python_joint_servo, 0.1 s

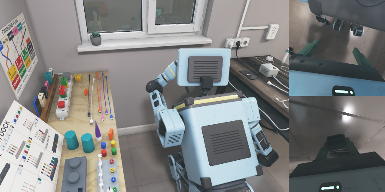R joints 5 25 -2 76 -122 52 38, 76 -345 90, -17 39 -91, -92 -40 0, 53. L joints 141 1 -50 93 -57 113 -68, 392 -39 849, -41 -18 -89, -8 98 -16, 110. Torso joints 68. Base. Camera -610 596 1580, 79 -21 -58, -25 -97 2
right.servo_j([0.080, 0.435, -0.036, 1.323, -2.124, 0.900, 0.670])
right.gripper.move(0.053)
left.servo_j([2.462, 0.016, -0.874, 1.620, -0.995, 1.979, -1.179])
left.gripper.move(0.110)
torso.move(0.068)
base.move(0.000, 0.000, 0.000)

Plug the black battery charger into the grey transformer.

right.servo_j([0.079, 0.440, -0.040, 1.381, -2.152, 0.928, 0.731])
right.gripper.move(0.043)
